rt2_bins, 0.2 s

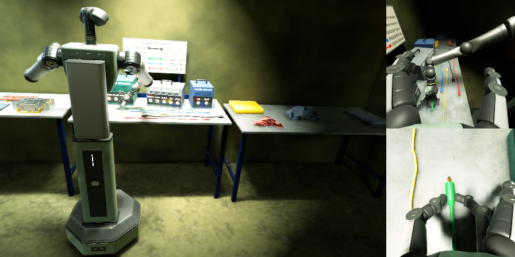R 606 -61 869, -4 62 -78, 100 4 -2, 11, tips 0 -15 144, 23 94 136, 0 14 145, -23 97 134. L 489 63 1319, -5 -99 -15, -100 6 -6, 126, tips 0 76 145, 23 -74 147, 0 -74 147, -23 -74 147. Base. Camera -1596 -407 1669, 90 -14 -41, -12 -99 7

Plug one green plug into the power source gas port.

0 128 128 140 128 128 128 254 128 128 128 128 125 130 128 128 128 128 125 130 128 128 128 128 128 128 0 128 128 128 128 128 128 128 128 128 128 128 128 128 128 128
